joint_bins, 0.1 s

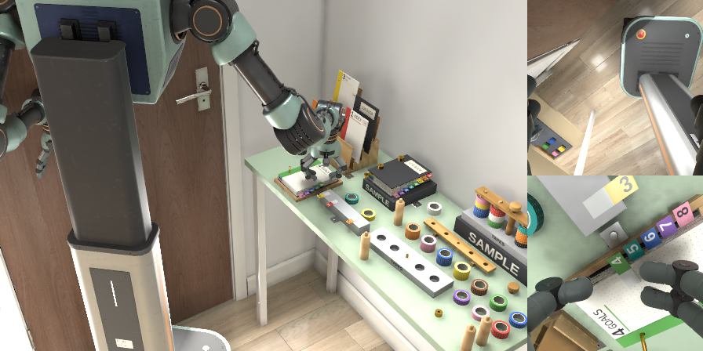R joints -12 37 82 42 -68 -106, 354 -469 50, 7 4 -100, -17 99 3, 34, tips 0 -26 129, 12 25 131, -12 26 131. L joints -53 1 136 0 -83 90, 139 242 139, -1 1 -100, -2 -100 -1, 126, tips 0 75 145, 12 -74 147, -12 -74 147. Torso joints 911. Base. Camera -1242 -590 1206, 80 15 -58, 17 -98 -2

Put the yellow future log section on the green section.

126 129 131 126 130 132 71 128 126 128 128 130 128 128 129 128 128 128 128 128 128 128 255 128 128 128 128 128 128 128 128 128 128 128 128 128
